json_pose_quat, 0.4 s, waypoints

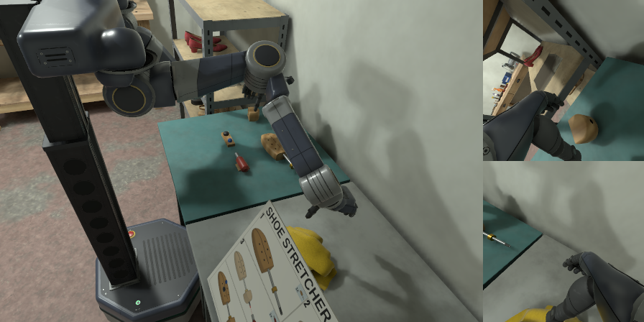R 518 -436 928, -1 24 -97, 100 5 0, 90, tips 15 -5 125, 21 100 126, 4 99 126, -13 99 122, -27 98 106. L 579 236 882, -25 5 -97, -18 -98 0, 90, tips 15 6 125, 21 -99 125, 4 -99 125, -12 -100 122, -28 -99 105. Base. Camera 89 -847 1556, 29 70 -65, 94 -35 4
{"right": {"position": [0.518, -0.436, 0.928], "rotation": [0.089, -0.685, -0.718, -0.085], "gripper": 0.090, "thumb": [0.015, -0.005, 0.125], "index": [0.021, 0.100, 0.126], "middle": [0.004, 0.099, 0.126], "ring": [-0.013, 0.099, 0.122], "little": [-0.027, 0.098, 0.106]}, "left": {"position": [0.579, 0.236, 0.882], "rotation": [0.011, -0.988, 0.089, 0.125], "gripper": 0.090, "thumb": [0.015, 0.006, 0.125], "index": [0.021, -0.099, 0.125], "middle": [0.004, -0.099, 0.125], "ring": [-0.012, -0.100, 0.122], "little": [-0.028, -0.099, 0.105]}, "base": [0.000, 0.000, 0.000]}

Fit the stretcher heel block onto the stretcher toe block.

{"right": {"position": [0.518, -0.435, 0.928], "gripper": 0.089, "thumb": [0.015, -0.005, 0.124], "index": [0.021, 0.099, 0.126], "middle": [0.004, 0.100, 0.126], "ring": [-0.012, 0.099, 0.121], "little": [-0.028, 0.098, 0.106]}, "left": {"position": [0.571, 0.233, 0.853], "rotation": [0.019, -0.981, 0.146, 0.125], "gripper": 0.065, "thumb": [0.015, -0.007, 0.125], "index": [0.021, -0.084, 0.125], "middle": [0.004, -0.086, 0.125], "ring": [-0.012, -0.087, 0.122], "little": [-0.027, -0.075, 0.110]}}
